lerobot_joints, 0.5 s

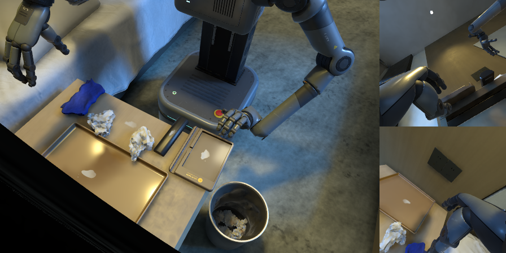R joints 45 51 -20 117 48 -100 46, 595 -209 238, 0 0 -100, 100 0 0, 96, tips 17 -13 122, 29 106 124, 6 107 125, -18 107 121. L joints -18 48 -38 95 -132 -77 163, 403 206 7, 99 -16 0, 0 -1 -100, 34, tips 17 -22 123, 26 -72 125, 6 -72 125, -15 -72 121. Torso joints 275. Camera 853 303 696, -51 -23 -83, -49 87 5
{"right_j1.pos": 45.2, "right_j2.pos": 50.8, "right_j3.pos": -20.4, "right_j4.pos": 117.4, "right_j5.pos": 47.5, "right_j6.pos": -100.4, "right_j7.pos": 46.0, "right_grip.pos": 100, "right_thumb_x.pos": 16.8, "right_thumb_y.pos": -12.7, "right_thumb_z.pos": 121.9, "right_index_x.pos": 29.1, "right_index_y.pos": 105.9, "right_index_z.pos": 123.5, "right_middle_x.pos": 5.6, "right_middle_y.pos": 107.0, "right_middle_z.pos": 124.6, "right_ring_x.pos": -18.0, "right_ring_y.pos": 106.8, "right_ring_z.pos": 121.1, "left_j1.pos": -17.5, "left_j2.pos": 48.4, "left_j3.pos": -37.7, "left_j4.pos": 95.1, "left_j5.pos": -131.9, "left_j6.pos": -77.4, "left_j7.pos": 163.1, "left_grip.pos": 35, "left_thumb_x.pos": 16.6, "left_thumb_y.pos": -21.5, "left_thumb_z.pos": 123.4, "left_index_x.pos": 25.9, "left_index_y.pos": -72.4, "left_index_z.pos": 124.6, "left_middle_x.pos": 5.6, "left_middle_y.pos": -71.7, "left_middle_z.pos": 124.7, "left_ring_x.pos": -14.8, "left_ring_y.pos": -71.6, "left_ring_z.pos": 120.9, "t1.pos": 274.7}

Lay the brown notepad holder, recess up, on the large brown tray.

{"right_j1.pos": 45.2, "right_j2.pos": 50.8, "right_j3.pos": -20.4, "right_j4.pos": 117.4, "right_j5.pos": 47.5, "right_j6.pos": -100.4, "right_j7.pos": 46.0, "right_grip.pos": 100, "right_thumb_x.pos": 16.8, "right_thumb_y.pos": -12.7, "right_thumb_z.pos": 121.9, "right_index_x.pos": 29.1, "right_index_y.pos": 105.9, "right_index_z.pos": 123.5, "right_middle_x.pos": 5.6, "right_middle_y.pos": 107.0, "right_middle_z.pos": 124.6, "right_ring_x.pos": -18.0, "right_ring_y.pos": 106.8, "right_ring_z.pos": 121.1, "left_j1.pos": -13.4, "left_j2.pos": 46.9, "left_j3.pos": -37.5, "left_j4.pos": 92.3, "left_j5.pos": -130.8, "left_j6.pos": -75.1, "left_j7.pos": 163.8, "left_grip.pos": 25, "left_thumb_x.pos": 16.7, "left_thumb_y.pos": -27.0, "left_thumb_z.pos": 123.3, "left_index_x.pos": 25.7, "left_index_y.pos": -67.1, "left_index_z.pos": 124.4, "left_middle_x.pos": 5.6, "left_middle_y.pos": -65.9, "left_middle_z.pos": 124.5, "left_ring_x.pos": -14.6, "left_ring_y.pos": -64.5, "left_ring_z.pos": 120.9, "t1.pos": 274.7}
